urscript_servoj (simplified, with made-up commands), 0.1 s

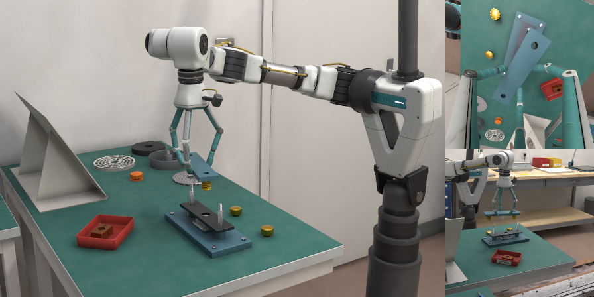R joints 110 24 -85 57 -85 107 -130, 675 -111 173, -2 0 -100, 96 -27 -2, 61, tips 0 -35 201, 32 20 199, -33 19 199. Torso joints 255. Camera 1343 970 607, -55 -78 -30, -82 57 -1
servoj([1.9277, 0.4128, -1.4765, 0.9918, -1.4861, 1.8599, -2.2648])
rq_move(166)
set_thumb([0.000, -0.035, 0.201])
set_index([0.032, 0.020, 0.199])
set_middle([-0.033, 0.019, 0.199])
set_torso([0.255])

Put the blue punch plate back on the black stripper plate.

servoj([1.9130, 0.3582, -1.4694, 0.9692, -1.4837, 1.8463, -2.4319])
rq_move(188)
set_thumb([0.000, -0.004, 0.193])
set_index([0.023, -0.003, 0.194])
set_middle([-0.024, -0.003, 0.195])
